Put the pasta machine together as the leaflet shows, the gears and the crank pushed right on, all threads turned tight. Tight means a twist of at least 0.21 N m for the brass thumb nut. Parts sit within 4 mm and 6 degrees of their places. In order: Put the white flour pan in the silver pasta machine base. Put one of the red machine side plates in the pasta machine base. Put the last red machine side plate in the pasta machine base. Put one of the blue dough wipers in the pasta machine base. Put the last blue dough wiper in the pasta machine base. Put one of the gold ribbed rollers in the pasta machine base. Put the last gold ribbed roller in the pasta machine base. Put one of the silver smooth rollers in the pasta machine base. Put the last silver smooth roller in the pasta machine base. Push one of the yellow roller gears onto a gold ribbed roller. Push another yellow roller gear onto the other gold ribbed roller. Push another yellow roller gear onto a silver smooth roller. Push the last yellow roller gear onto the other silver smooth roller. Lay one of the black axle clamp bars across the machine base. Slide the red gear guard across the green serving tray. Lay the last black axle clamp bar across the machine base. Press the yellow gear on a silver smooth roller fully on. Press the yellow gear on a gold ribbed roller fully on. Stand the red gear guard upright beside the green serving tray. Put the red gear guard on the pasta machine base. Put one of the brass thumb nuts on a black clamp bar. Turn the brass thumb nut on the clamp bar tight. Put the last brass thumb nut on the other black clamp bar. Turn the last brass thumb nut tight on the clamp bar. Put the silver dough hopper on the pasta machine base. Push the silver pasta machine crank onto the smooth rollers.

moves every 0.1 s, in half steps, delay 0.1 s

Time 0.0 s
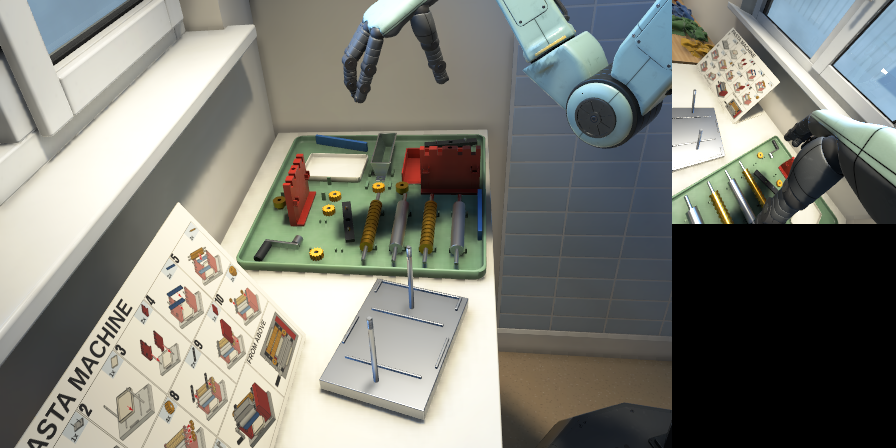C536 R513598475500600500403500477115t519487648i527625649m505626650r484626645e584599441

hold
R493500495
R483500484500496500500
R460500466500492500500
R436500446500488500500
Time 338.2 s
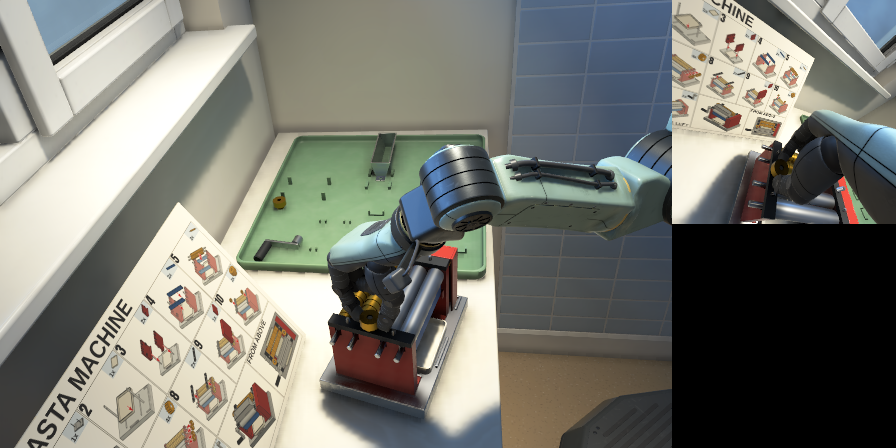C536 R493641391500600500425500566009t516536648i522574650m508554576r486552567e592611411

R501498498500470500500t502505499i500496499
R500498500500466500500t499499500i500500499
R500500500500466500500t499499500i501500500
R500500500500472500500t499499500
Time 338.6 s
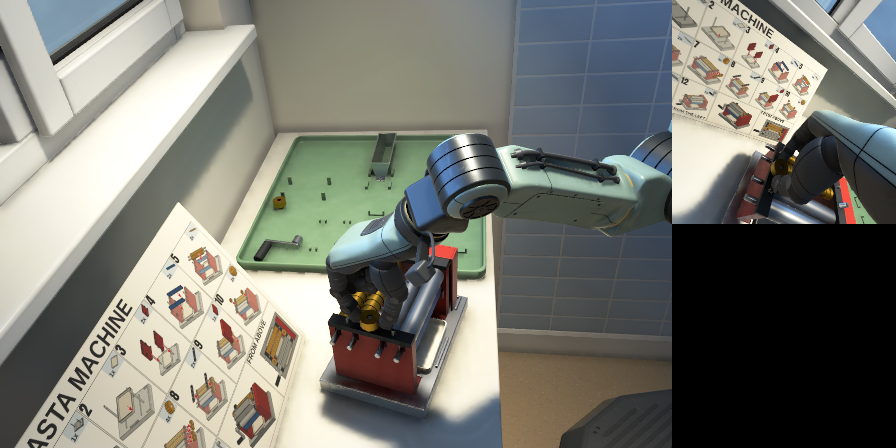C536 R493640391500600500411500545012t516534648i522576650m508554576r486552567e595614414

R500500500500480500500t499499500i501500500
Rt499497499i499502499
Rt500494500i498506499m500499505r500498504
Rt502496500i497507499m500498508r500497507
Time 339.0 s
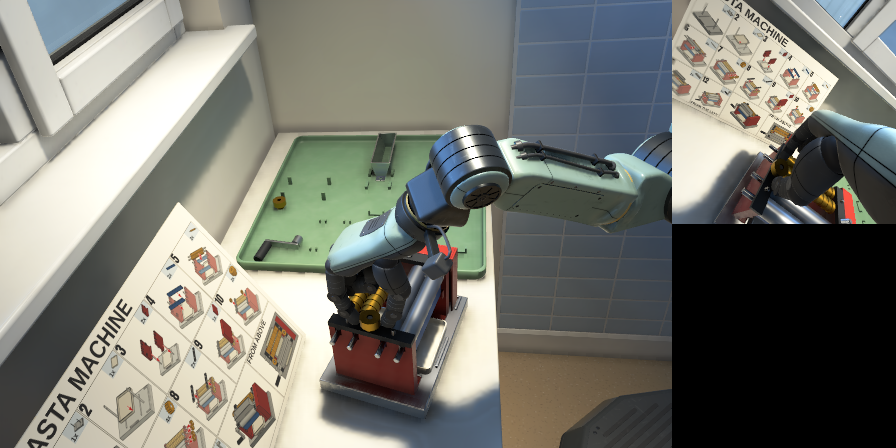C536 R493641391500600500407500537015t516532648i522578650m508554576r486552567e596615416

Rt503498500i499504500m500499510r500498509
Rt503501501i499502501m500500510r500499509
Rt502505501i500499501
Ri500497501
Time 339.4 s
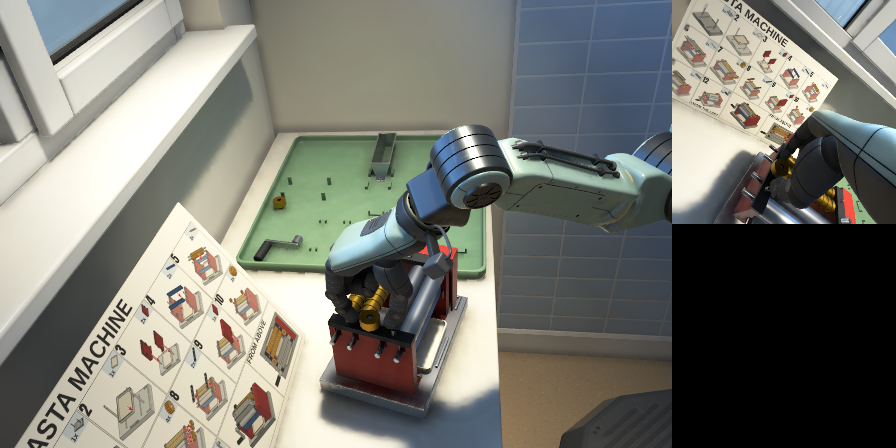C536 R493640391500600500407500537019t518529649i520582650m508552588r486548578e596615416

Rt502506500i500495500
R500500500t501506500i500494500
Rt501501500i501494500
Ri500497500
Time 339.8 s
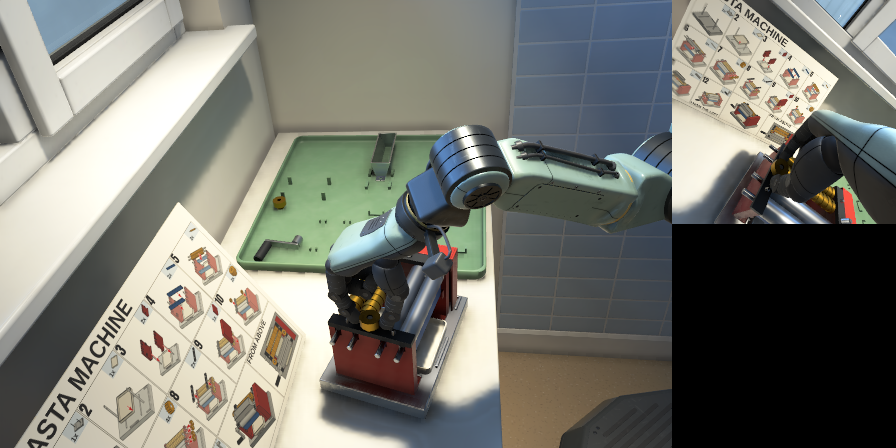C536 R493640391500600500407500537011t519535649i520577650m508552590r486549579e596615416

Rt501510497i501491497m500500499r500500499
Rt502522493i503481493m500500496r500500497
Rt503532488i505472488r500500496
Ri505472489m500500496
Rm500500496r500500497
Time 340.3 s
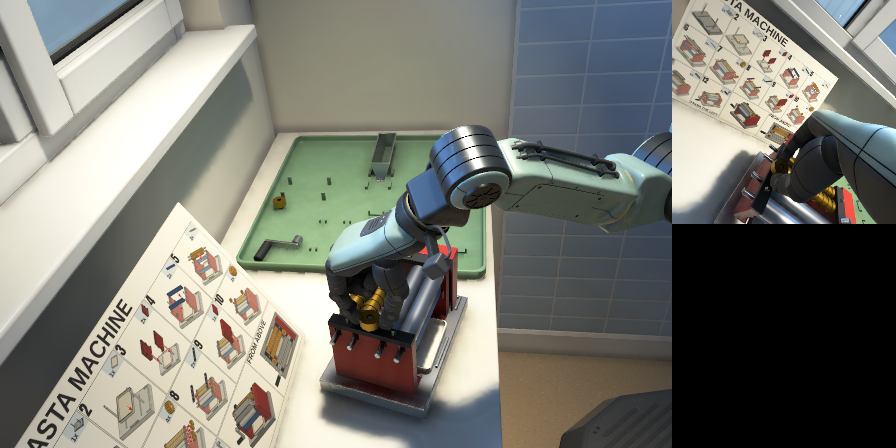C536 R493641391500600500407500537008t519536649i521575650m508553587r486549577e596615416

Rm500500496r500500497
R500498500498498499500m500500496r500500497
R498496499m500500496r500501497
Rm500500496r500501497
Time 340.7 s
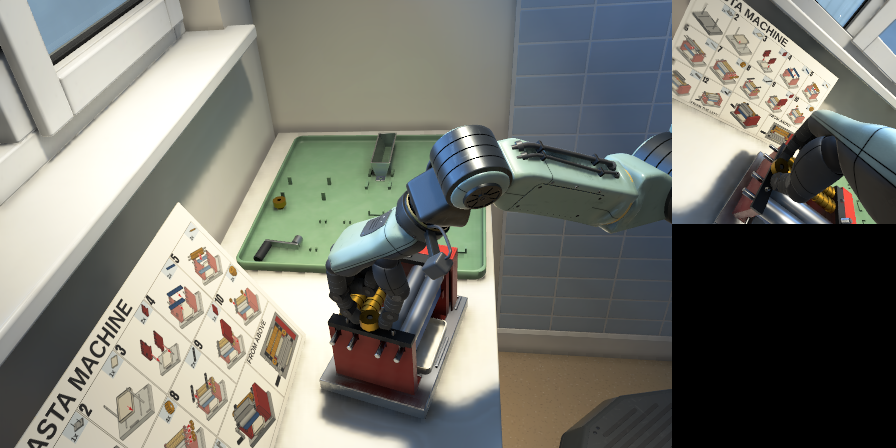C536 R493641391500600500407500537008t519537648i521575650m508553581r486549573e596615416

hold
Rm500501497r500501497
hold
hold
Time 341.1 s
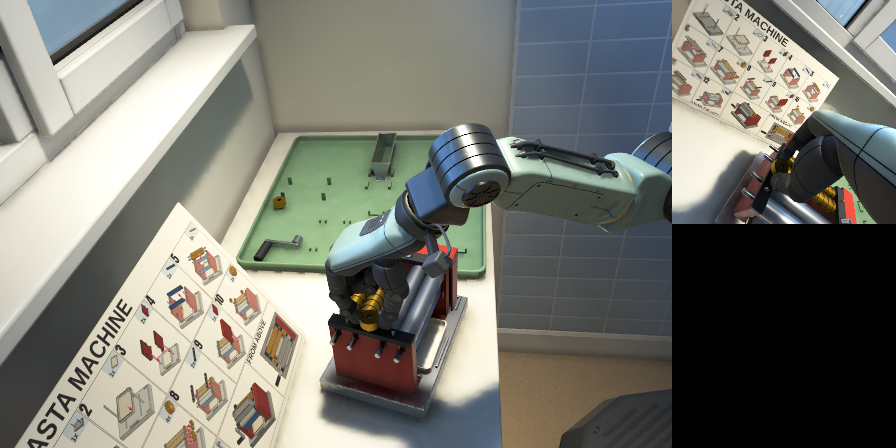C536 R493641391500600500407501537008t519537649i521575650m509553578r486550570e596615416

R498496499500516500500m500500499r500502499
R498496499502530501500
R500496500502536501500
R500496500500538500500
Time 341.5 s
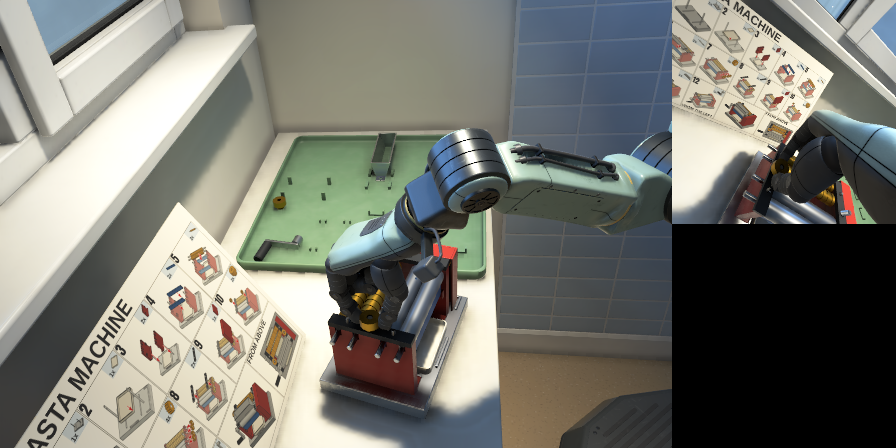C536 R493641391500600500412500547009t517537648i521575650m509554576r486552568e595614414

R499496502500536500500
R501496503500536500500t510530490
R501496503500536500500
R504496502501534498500t513530489
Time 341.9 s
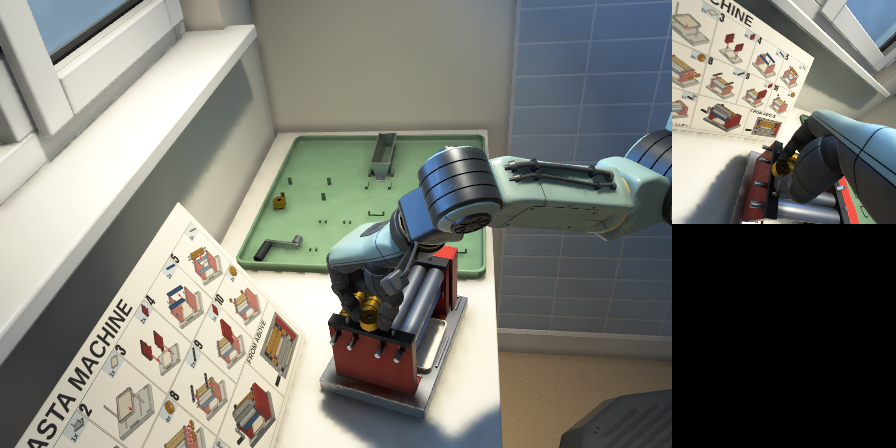C536 R493641390500600499428500569008t512537648i522574650m509554576r486552568e591610410

R504496502501522498500
Rt516531489
hold
Rt518531489
